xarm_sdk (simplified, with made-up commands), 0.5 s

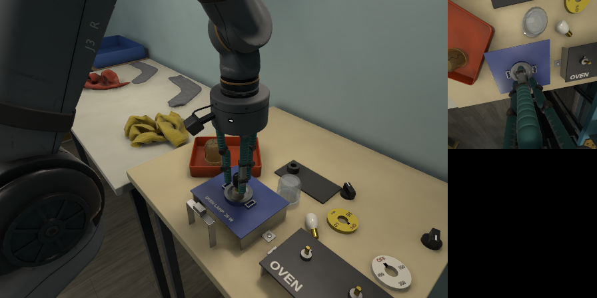R 525 134 96, 1 0 -100, 53 -85 0, 33. Camera 235 -182 474, 51 64 -58, 77 -63 -2
arm.set_servo_cartesian([524.7, 133.7, 95.5, 179.8, -0.7, 31.8])
arm.set_gripper_position(218)

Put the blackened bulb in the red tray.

arm.set_servo_cartesian([524.7, 134.0, 95.6, 180.6, -0.5, -35.4])
